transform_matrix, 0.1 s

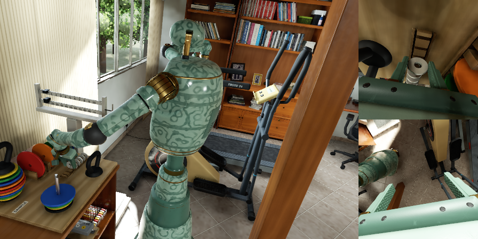R 84 -598 465, 0 0 -100, 0 -100 0, 110. L 479 309 63, 5 -32 -94, 99 14 1, 43. Base. Camera -352 1074 853, 29 -87 -41, -92 -37 12
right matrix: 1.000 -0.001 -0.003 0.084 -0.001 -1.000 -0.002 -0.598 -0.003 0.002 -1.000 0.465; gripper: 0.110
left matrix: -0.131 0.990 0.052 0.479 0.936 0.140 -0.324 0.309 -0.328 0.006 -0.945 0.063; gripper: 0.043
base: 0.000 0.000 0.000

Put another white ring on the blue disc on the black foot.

left matrix: -0.034 0.996 0.082 0.475 0.972 0.052 -0.229 0.316 -0.233 0.072 -0.970 0.103; gripper: 0.033
